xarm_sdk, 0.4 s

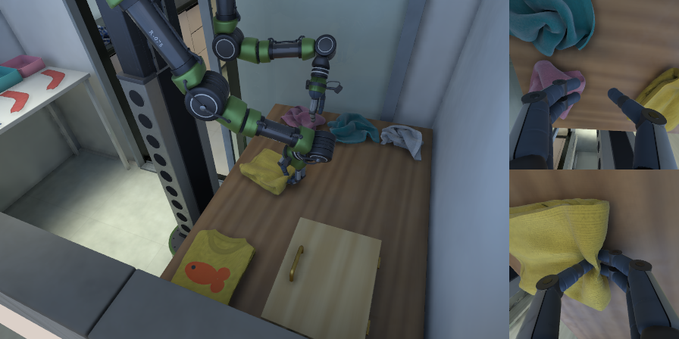R 387 -14 28, -22 6 -97, 94 -27 -23, 1, tips 0 -8 143, 12 10 145, -12 9 145. L 380 244 127, 0 0 -100, 9 -100 0, 40, tips 0 29 146, 12 -28 147, -12 -28 147. Base. Camera 704 -719 813, -39 61 -69, 87 48 -7
right.set_servo_cartesian([386.6, -13.5, 28.3, -166.8, 0.0, 74.1])
right.set_gripper_position(4)
right.move_thumb(0.0, -8.1, 142.6)
right.move_index(11.5, 9.9, 145.2)
right.move_middle(-11.5, 9.2, 145.0)
left.set_servo_cartesian([379.9, 243.6, 126.9, 179.7, 0.3, 5.0])
left.set_gripper_position(266)
left.move_thumb(0.0, 28.9, 145.6)
left.move_index(11.5, -27.9, 147.0)
left.move_middle(-11.5, -27.6, 146.8)
base.move(0.0, 0.0, 0.0)

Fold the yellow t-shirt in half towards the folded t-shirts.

right.set_servo_cartesian([384.8, -14.0, 48.6, -177.2, 0.1, 74.1])
right.set_gripper_position(0)
right.move_thumb(0.0, -1.2, 139.6)
right.move_index(11.5, 3.3, 142.7)
right.move_middle(-11.5, 3.5, 143.0)
left.set_servo_cartesian([379.5, 243.5, 127.1, 179.8, 0.3, 5.0])
left.move_thumb(0.0, 28.7, 145.6)
left.move_index(11.5, -27.7, 146.9)
left.move_middle(-11.5, -27.4, 146.8)
